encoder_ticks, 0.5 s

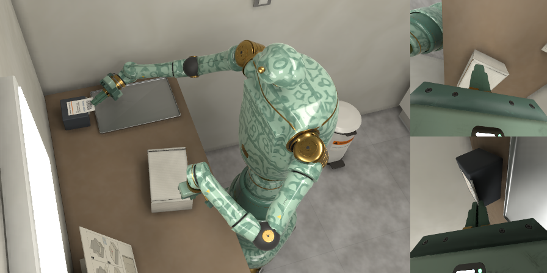R joints 38 37 -7 43 122 -48 -153, 652 -482 83, 90 32 -30, -33 4 -94, 2. L joints 68 39 -62 113 119 -121 18, 429 141 176, 1 -17 -98, 100 0 1, 0. Torso joints 382. Base. Camera 762 897 1705, -25 -53 -81, -93 36 5
2478,2471,1967,2540,3436,1500,304,2,2816,2495,1348,3330,3400,675,2252,0,382,0,0,2048

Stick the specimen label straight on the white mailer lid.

2481,2470,1967,2535,3436,1498,303,0,2817,2493,1348,3329,3400,675,2252,0,382,0,0,2048
